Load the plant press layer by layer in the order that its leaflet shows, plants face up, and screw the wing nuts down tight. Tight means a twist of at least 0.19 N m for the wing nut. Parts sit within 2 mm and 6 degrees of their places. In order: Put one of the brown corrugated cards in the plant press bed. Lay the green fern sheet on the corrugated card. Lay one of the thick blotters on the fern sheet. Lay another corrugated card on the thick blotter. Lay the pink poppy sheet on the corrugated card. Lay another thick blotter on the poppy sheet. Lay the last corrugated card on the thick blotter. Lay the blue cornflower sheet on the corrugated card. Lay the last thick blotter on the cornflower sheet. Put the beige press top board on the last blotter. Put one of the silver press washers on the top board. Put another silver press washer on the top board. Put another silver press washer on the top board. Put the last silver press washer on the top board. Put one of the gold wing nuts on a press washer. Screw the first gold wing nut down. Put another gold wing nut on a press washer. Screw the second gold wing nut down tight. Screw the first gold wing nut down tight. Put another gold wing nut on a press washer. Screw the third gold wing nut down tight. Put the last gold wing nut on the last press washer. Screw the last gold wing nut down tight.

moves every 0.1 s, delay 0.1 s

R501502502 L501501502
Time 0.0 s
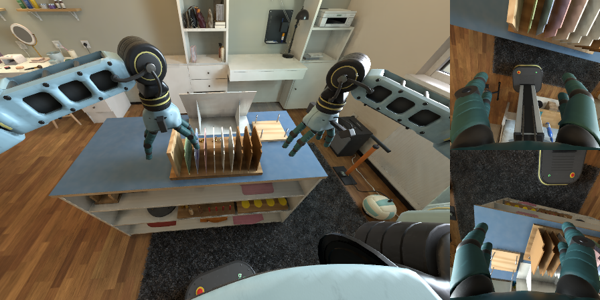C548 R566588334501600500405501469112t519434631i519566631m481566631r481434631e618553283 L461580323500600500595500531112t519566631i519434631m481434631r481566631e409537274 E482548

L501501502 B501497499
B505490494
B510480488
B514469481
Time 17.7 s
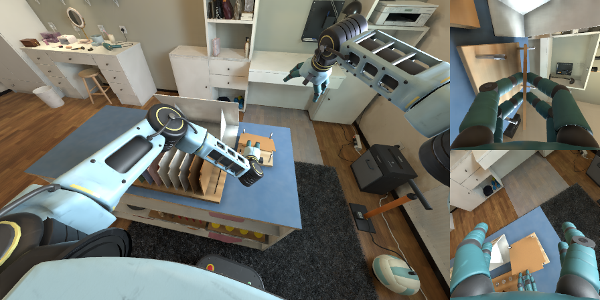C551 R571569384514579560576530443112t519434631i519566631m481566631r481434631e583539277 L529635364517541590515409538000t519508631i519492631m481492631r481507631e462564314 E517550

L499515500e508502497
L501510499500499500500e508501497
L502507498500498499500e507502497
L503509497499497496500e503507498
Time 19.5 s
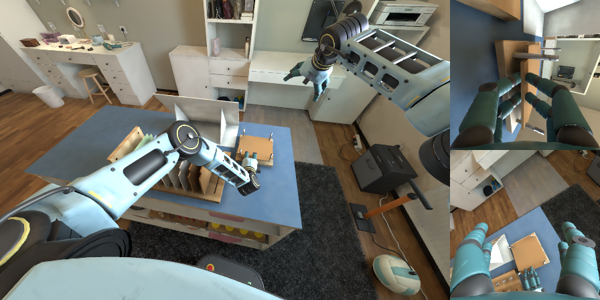C551 R571568384514579560576530443112t519434631i519566631m481566631r481434631e583538277 L529651362517542589508409541002t519507630i519489632m481489632r481507630e469572310 E517550

Lt500504500i500497499m500497499r500504500
Lt500507500i500495499m500495499r500507500
Lt500507500r500508500
Lt500504501m500497500r500505501
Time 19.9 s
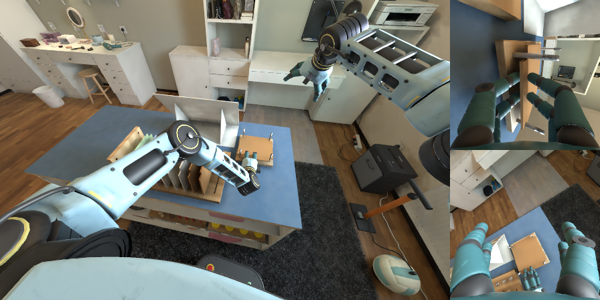C551 R571568384514579560576530443112t519434631i519566631m481566631r481434631e583538277 L529651362517542589508409541014t519515630i519485631m481485631r481514630e469572310 E517550

Li500499500m500499500
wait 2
L499501498
L498501495i500499500m500499501
L497500489
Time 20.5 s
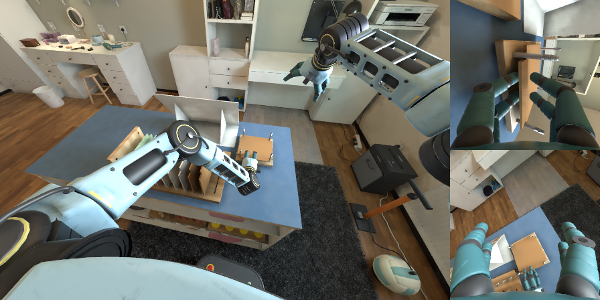C551 R571568384514579560576530443112t519434631i519566631m481566631r481434631e583538277 L529651361517542589508409541014t519515631i519485631m481485631r481516631e468572310 E517550

L496497482
L493487476t500503500i500497500m500496500r500502500
L489472470m500498500
L483455468r500502500e485460512
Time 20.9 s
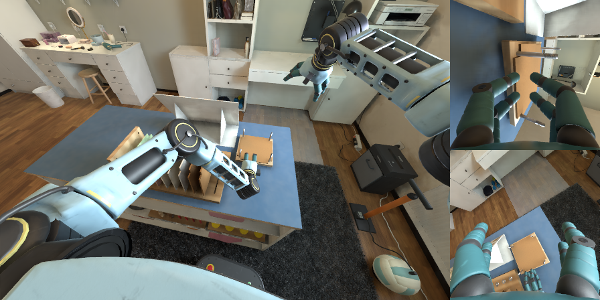C551 R571568384514579560576530443112t519434631i519566631m481566631r481434631e583538277 L527647355517542589508409541019t519517631i519483631m481482631r481517631e467568312 E517550

L478442469500500501500e478448513
Re497500501 L471435475498501504500e470440511
L464434484497503508500e459435508
L456437494494505512500e448431502
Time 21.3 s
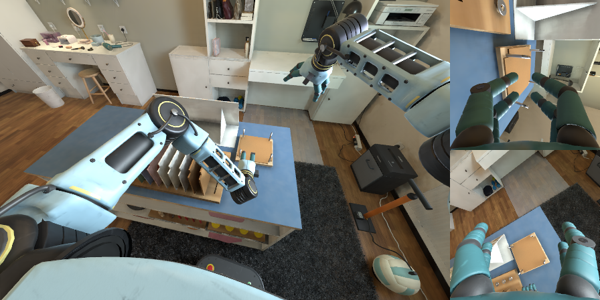C551 R571569384514579560576530443112t519434631i519566631m481566631r481434631e583539277 L521631347518544588510410543020t519518631i519482631m481482631r481518631e458552316 E517550

L447441505492507517500e436428493
L441445511489509520500e419437485
L436449514488512523500e402459477
L433457514486515524500e391484469
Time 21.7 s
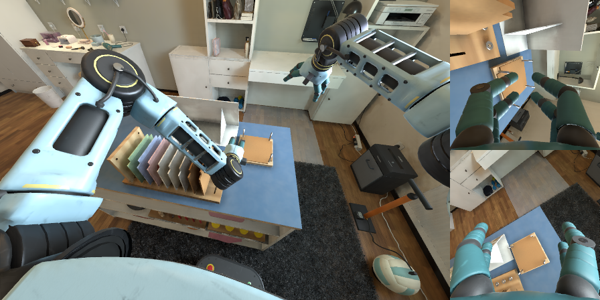C551 R571569384514579560576530443112t519434631i519566631m481566631r481434631e583539277 L504612348516555582530418549021t519518631i519482631m481482631r481518631e434532313 E517550

L430467513485518525500e391507461
L426479512483521526500e401525455
L422490510481524526500e413537450
L419498508480527526500e430543450
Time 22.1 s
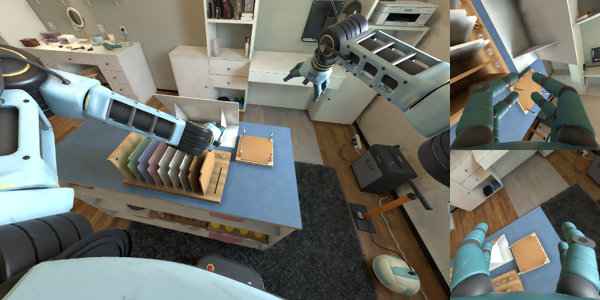C551 R571569384514579560576530443112t519434631i519566631m481566631r481434631e583539277 L478602352512574566564444552021t519518631i519482631m481482631r481518631e401537300 E517550

L417503507479529525500e447537453
L416505506478531524500
L416506506478532522500
L417506506477534519500
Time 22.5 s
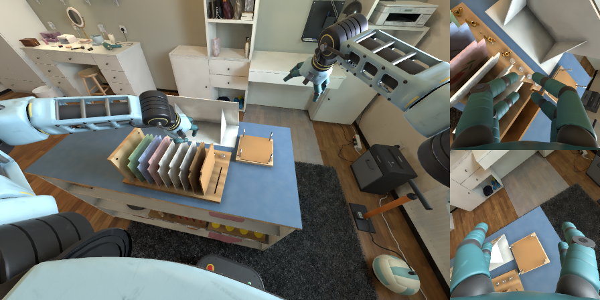C551 R571568384514579560576530443112t519434631i519566631m481566631r481434631e583539277 L455603354508589546588472539021t519518631i519482631m481482631r481518631e386548285 E517550

L417506507477534517500
L418506507476535514500
L420506506477534512500
L431505505479530509500
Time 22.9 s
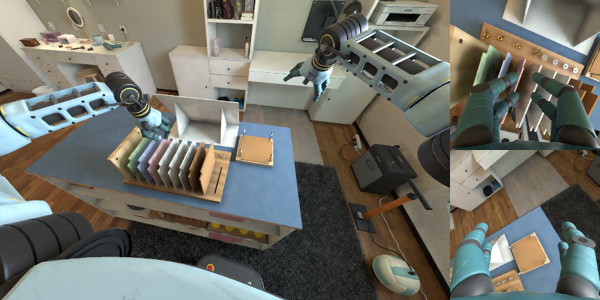C551 R571569384514579560576530443112t519434631i519566631m481566631r481434631e583539277 L425605356503599516600496502021t519518631i519482631m481482631r481518631e384550281 E517550

L447504503484523506500
L466502501489515504500
L482501500
hold
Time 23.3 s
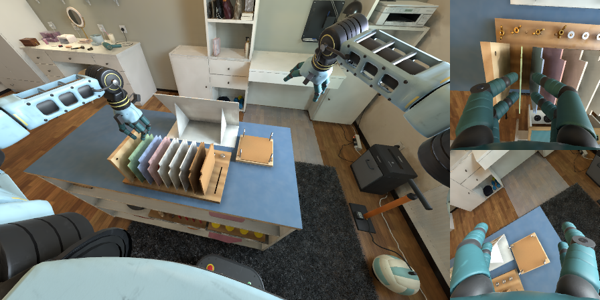C551 R572569384514579560576530443112t519434631i519566631m481566631r481434631e583539277 L412606356501600501598499482021t519518631i519482631m481482631r481518631e385549284 E517550

L498500499500501501500
hold
hold
hold
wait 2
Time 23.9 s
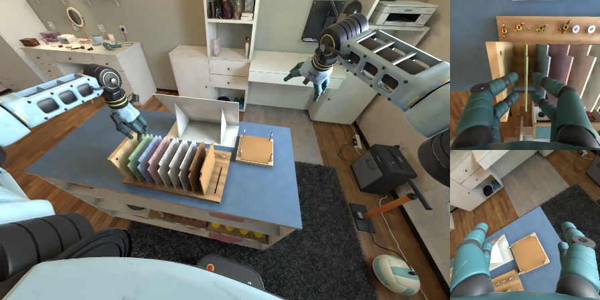C551 R572569384514579560576530443112t519434631i519566631m481566631r481434631e583539277 L410606357500600500598500480021t519518631i519482631m481482631r481518631e385549284 E517550

hold
L501503499
L501506498
L501513498
L501519498t500495500i500505500m500506500r500495500
L501523498
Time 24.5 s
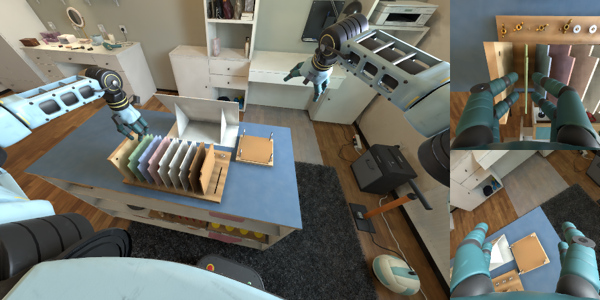C551 R572569384514579560576530443112t519434631i519566631m481566631r481434631e583539277 L410609357500600500598500480019t519517631i519482631m481483631r481517631e385550284 E517550

L501524498t500495500m500506500r500495500
L501520497t500495500i500505500m500506500r500495500
L501514498t500495500i500505500m500506500r500495500
L501508498t500495500i500505500m500506500r500495500
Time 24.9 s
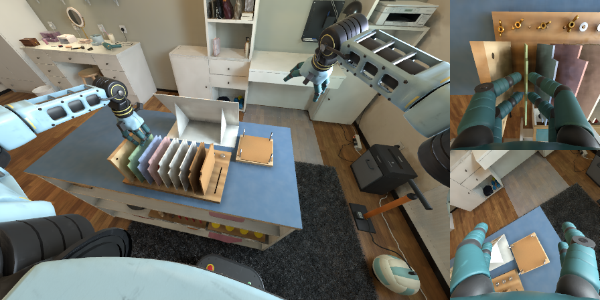C551 R572569384514579560576530443112t519434631i519566631m481566631r481434631e583539277 L410616356500600500598500480006t519510631i519489631m481491632r481511631e386551284 E517550

Lt500495500i500505500m500505500r500495500
Lt500499500i500505500m500501499r500495500
Li500502500r500500499
Lt500487493i500517491m500521489r500482490
Lt500476485i500532477m500536475r500467476
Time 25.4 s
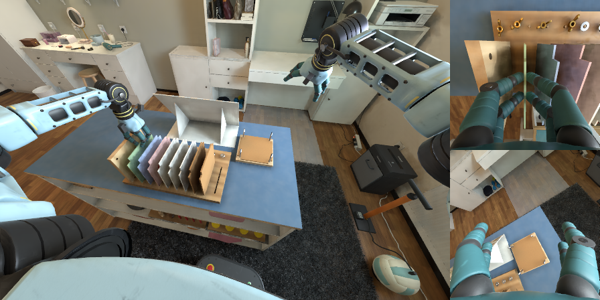C551 R571569384514579560576530443112t519434631i519566631m481566631r481434631e583539277 L410617356500600500598500480000t519507631i519493631m481493631r481508631e386551285 E517550

L500498499t500469478i500541464m500543462r500458464
L501492498
L501481499t500471480
L502468499
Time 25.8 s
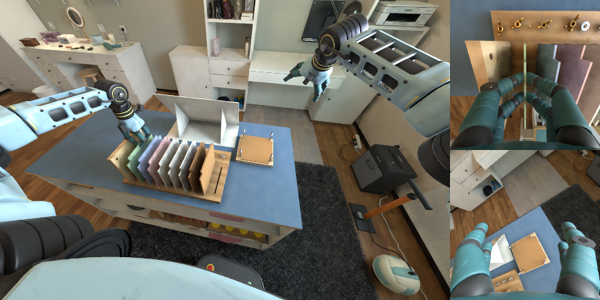C551 R572569384514579560576530443112t519434631i519566631m481566631r481434631e583539277 L411615356500600500598500480000t519506630i519494630m481494631r481506630e385551284 E517550

L503453501
L505440504
L507430508
L508423511e516472517
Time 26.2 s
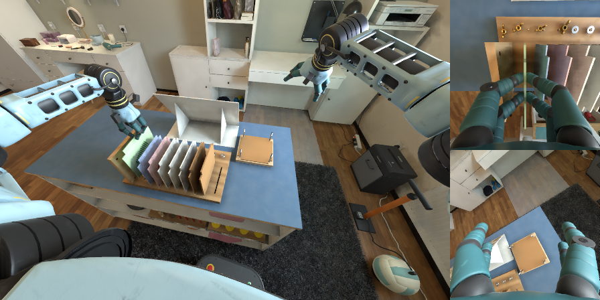C551 R572568384514579560576530443112t519434631i519566631m481566631r481434631e583539277 L411601357500600500598500480000t519506630i519494630m481494631r481506630e386548285 E517550

L510419512
L510417512
L514421511501498500500
L521428509503495500500
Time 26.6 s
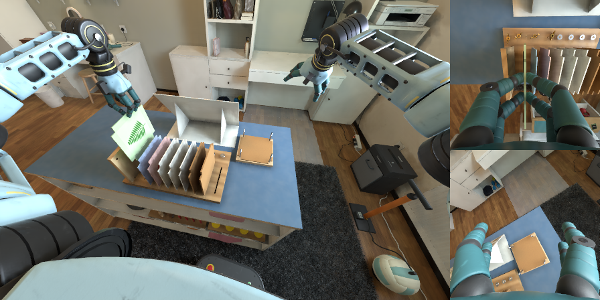C551 R572569384514579560576530443112t519434631i519566631m481566631r481434631e583539277 L414575362500600500598500480000t519506630i519494630m481494631r481506630e392538291 E517550

L534443505507490499500
L548460501511484497500
L562478496516478495500e505487499
L573491493519473492500e500492496
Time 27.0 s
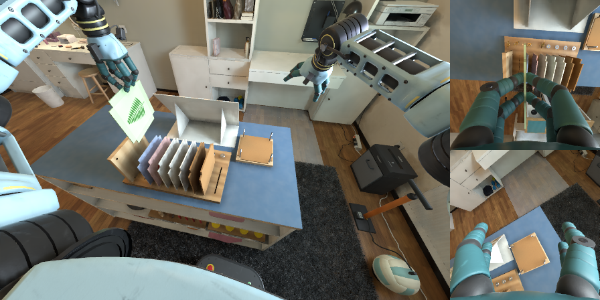C551 R571569384514579560576530443112t519434631i519566631m481566631r481434631e583539277 L424557364501600508600499492000t519506630i519494630m481494631r481506630e397532293 E517550

L581500491521470489500e500494497
L584504490522470486500e504494501
L586506489522470483500e509492505
L586507489522471481500e515489509
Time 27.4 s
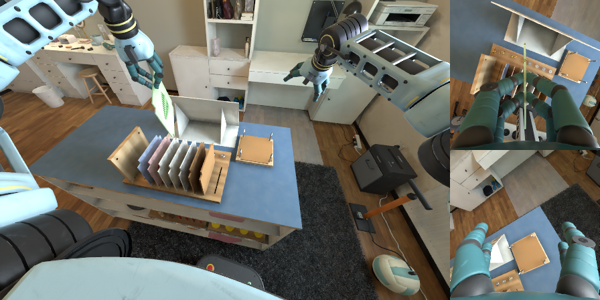C551 R571569384514579560576530443112t519434631i519566631m481566631r481434631e583539277 L450556363505594532597488523000t519506630i519494630m481494631r481506630e397530293 E517550

L586507489521472479500e522486513
L586507489520473477500e530483516
L586507489520474475500e538482519
L587508489520475473500e546481521
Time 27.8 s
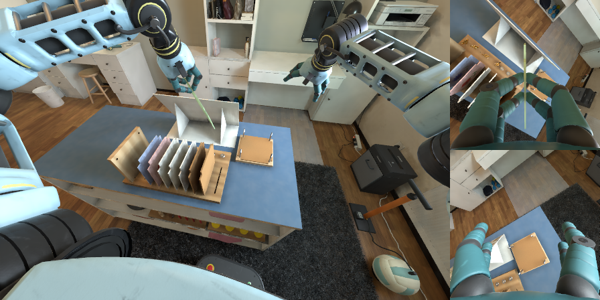C551 R571569384514579560576530443112t519434631i519566631m481566631r481434631e583539277 L480558361510580559577456547000t519506630i519494630m481494631r481506630e406525297 E517550

L587508490520477472500e555482523
L587508490520479470500e563485523
L584511490519482470500e568492522
L579516491518484470500e570500520
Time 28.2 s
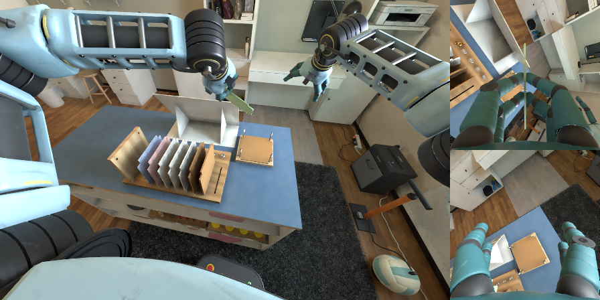C551 R571569384514579560576530443112t519434631i519566631m481566631r481434631e583539277 L504560359513564576550430551000t519506630i519494630m481494631r481506630e424520305 E517550

L567527493515487474500e565510518
L551542497512491478500e555520516
L535558500509494484500e544529516
L520571504507497489500e532537516
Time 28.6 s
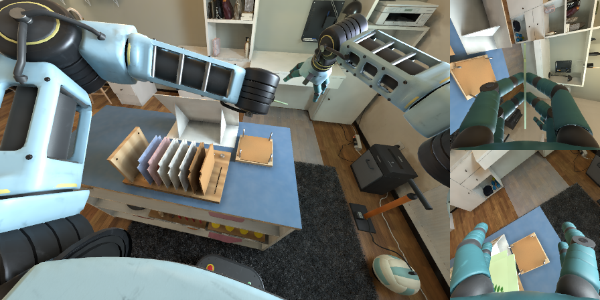C551 R571569384514579560576530443112t519434631i519566631m481566631r481434631e583539277 L524568358516547587521412544000t519506630i519494630m481494631r481506630e443525311 E517550

L511580506505498492500e528542515
L506585506504499494500e525546513
L504586506503499495500t500472481i500540464m500542463e524548510
L504584506502499496500e522550507
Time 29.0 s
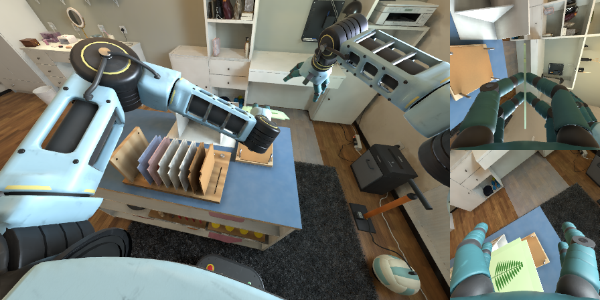C551 R571569384514579560576530443112t519434631i519566631m481566631r481434631e583539277 L529592361517541590511409539000t519506630i519494630m481494631r481506630e452539315 E517550

L503573505502499496500e521544503
L502557503
L501537501
L500520500
